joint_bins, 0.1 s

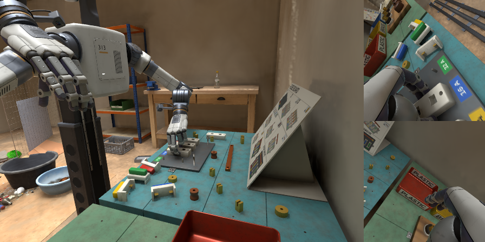R joints -7 59 43 131 70 -100 18, 384 -430 1090, 0 0 -100, 100 0 0, 96, tips 15 -12 123, 21 106 124, 4 106 125, -13 107 122, -28 104 102. L joints 45 31 -73 110 54 -55 -21, 428 -20 831, 18 0 -98, -3 100 -1, 31, tips 15 -23 124, 24 -69 126, 6 -69 125, -10 -42 56, -22 -42 51. Torso joints 725. Base. Camera 734 -684 1138, -38 89 -25, 92 38 -5

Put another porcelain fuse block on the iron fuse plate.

128 128 128 128 128 128 128 255 128 128 128 127 128 128 128 124 128 128 127 128 128 128 128 128 128 128 128 128 128 128 43 128 128 128 128 128 128 128 128 128 128 128 128 128 128 128 128 128 128 128
